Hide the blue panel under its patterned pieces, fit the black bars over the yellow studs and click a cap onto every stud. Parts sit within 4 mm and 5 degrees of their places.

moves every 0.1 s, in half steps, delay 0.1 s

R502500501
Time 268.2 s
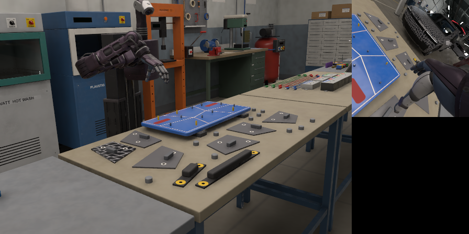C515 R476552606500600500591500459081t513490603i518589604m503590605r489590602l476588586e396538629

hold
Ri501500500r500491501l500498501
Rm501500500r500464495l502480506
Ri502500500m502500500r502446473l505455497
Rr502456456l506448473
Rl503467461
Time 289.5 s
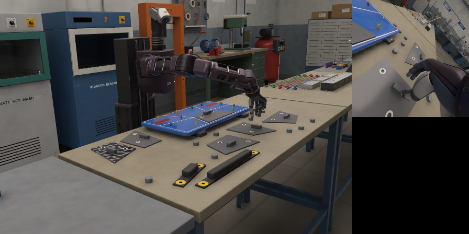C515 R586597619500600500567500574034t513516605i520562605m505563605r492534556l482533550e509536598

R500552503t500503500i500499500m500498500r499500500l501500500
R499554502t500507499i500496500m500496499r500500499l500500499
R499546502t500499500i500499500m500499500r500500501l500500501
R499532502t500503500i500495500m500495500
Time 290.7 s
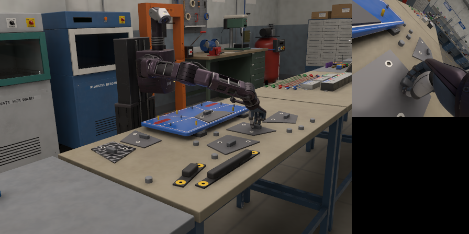C515 R586611619500600500567500574016t513523604i520552605m505552605r492534556l482533550e510546599

R497486503t501514496l501500498
R500468503i499494498m500494497r500500498l501500498
R499438504500502500500i499493498m500493498r500500498
R497420507500504500500m500494498r500500498l500500498e489446494
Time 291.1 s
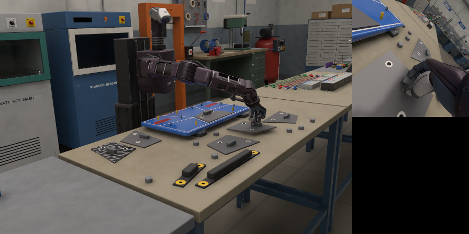C515 R586607619500600500567500574014t513526604i520552605m505552604r492534553l483533547e510544598

R492418514500514500500
R487432523500524500500r500500498l500500498
R481450533500536500500
R476466542500544500500e474428500
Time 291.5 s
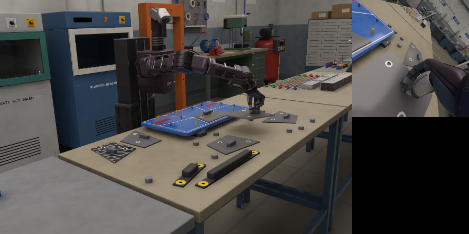C515 R584592622500600500575500566014t513526604i520552605m506552605r492533550l482533545e506532597

R473482550500550500500r500501498l500501499e484430510
R473492553500552500500
R474498548500548500500
R476498540502540501500e519408572
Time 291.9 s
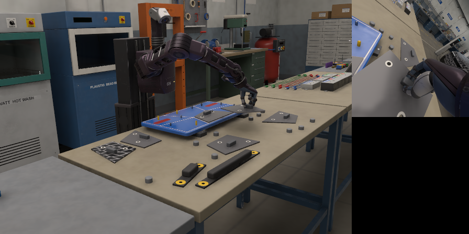C515 R579589631500600499593500537014t513526604i520552605m506552605r492534549l482534544e503516600

R478498534502536501500r499501499l500501499e509454540
R479500532502536501500e499496502
R477500538502544501500e498526480
R473498550500556500500e509536482
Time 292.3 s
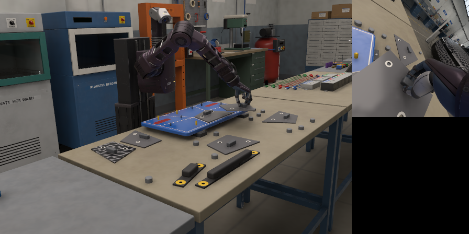C515 R575589638499600500599501512014t513526604i520552605m506552604r491535548l482534543e505505608

R468496559498564499500
R468494562498564499500
R467498561500564500500
R465500559500564500500
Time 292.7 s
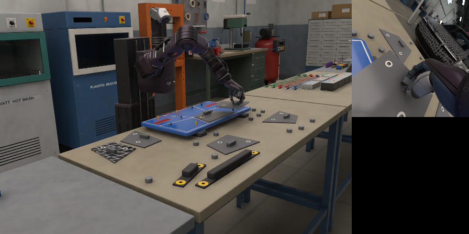C515 R569589649500600500595500469014t513526604i520552605m506552604r491535548l482535543e510509610

R470500550500558500500e543490568
R476500542500546500500e534492560
R486498527500528500500e520496536
R493498512e509498515
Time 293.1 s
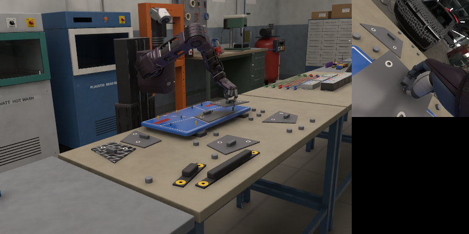C515 R563589659500600500577500437014t513526604i520552605m506552604r491535548l482535543e519507622

hold
hold
hold
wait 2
B496503500
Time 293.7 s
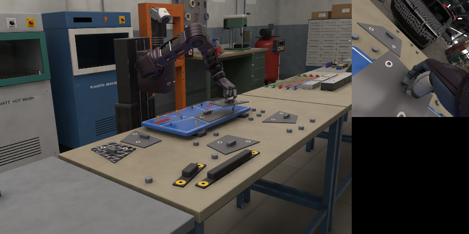C515 R563589659500600500576500435014t513526604i520552605m506552604r491535548l482535543e520507624

B487511500
B475521500
B465530500
B458535500
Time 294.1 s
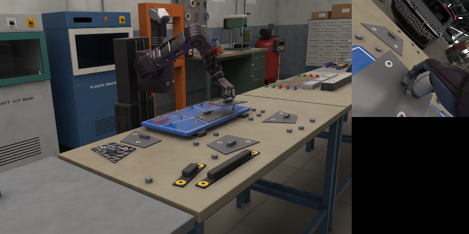C515 R561589664500600500576500435014t513526604i520552605m506552604r491535548l482535543e517507631

B455538500
B456538500
B460534500
B466528500
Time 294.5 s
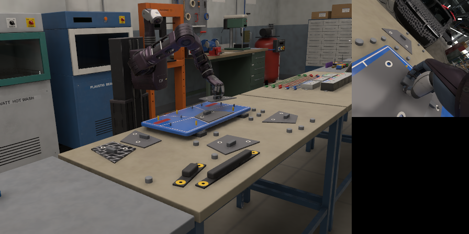C515 R549589690500600500576500435014t513526604i520552605m506552604r491535548l482535543e505507657

B477519501
Rt502513496i500495498m499495498r500501499l500501499 B489510501
hold
hold
